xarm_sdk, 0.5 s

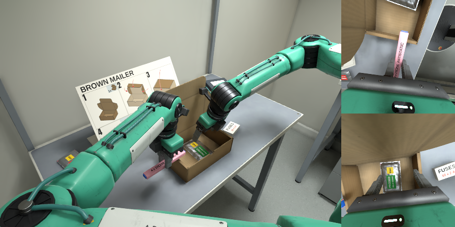R 587 -47 72, 33 1 -94, 1 -100 0, 86. L 545 178 109, 1 0 -100, -100 -1 -1, 19. Base. Camera 164 476 646, 62 -52 -59, -64 -76 0
right.set_servo_cartesian([587.0, -47.0, 72.1, -179.9, -19.3, 0.7])
right.set_gripper_position(665)
left.set_servo_cartesian([545.2, 177.8, 109.0, -179.5, -0.1, -89.4])
left.set_gripper_position(151)
base.move(0.0, 0.0, 0.0)

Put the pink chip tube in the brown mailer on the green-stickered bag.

right.set_servo_cartesian([576.0, -42.0, 115.2, -180.2, -14.1, 6.9])
left.set_servo_cartesian([544.8, 148.9, 108.6, -179.5, -0.2, -89.4])
left.set_gripper_position(137)
base.move(0.1, -0.1, 0.0)
